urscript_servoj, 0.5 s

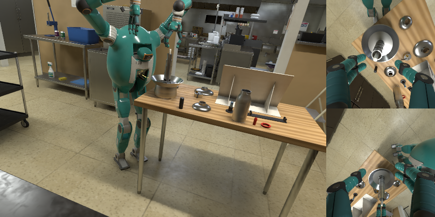R joints 122 75 -69 105 127 -110 -102, 346 -209 1252, 0 0 -100, -98 22 0, 66, tips 0 -42 145, 12 40 146, -12 41 147. L joints 149 46 -118 92 -34 76 137, 406 50 1189, -2 -5 -100, 9 99 -5, 64, tips 0 41 146, 12 -40 146, -12 -41 147. Torso joints 484. Base. Camera 1485 -851 1336, -71 58 -40, 59 80 10
servoj([2.1340, 1.3066, -1.2093, 1.8250, 2.2122, -1.9201, -1.7861]) # right
rq_move(122) # right
set_thumb([0.000, -0.042, 0.145]) # right
set_index([0.012, 0.040, 0.146]) # right
set_middle([-0.012, 0.041, 0.147]) # right
servoj([2.5976, 0.8104, -2.0583, 1.6015, -0.5923, 1.3258, 2.3951]) # left
rq_move(125) # left
set_thumb([0.000, 0.041, 0.146]) # left
set_index([0.012, -0.040, 0.146]) # left
set_middle([-0.012, -0.041, 0.147]) # left
set_torso([0.484])
set_base([0.000, 0.000, 0.0000])

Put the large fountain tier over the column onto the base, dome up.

servoj([2.1343, 1.3071, -1.2090, 1.8259, 2.2126, -1.9200, -1.7856]) # right
set_thumb([0.000, -0.043, 0.145]) # right
set_index([0.012, 0.042, 0.146]) # right
servoj([2.4863, 1.0480, -2.1965, 1.4871, -0.4613, 1.5144, 2.5066]) # left
rq_move(124) # left
set_base([0.000, 0.000, 0.0001])
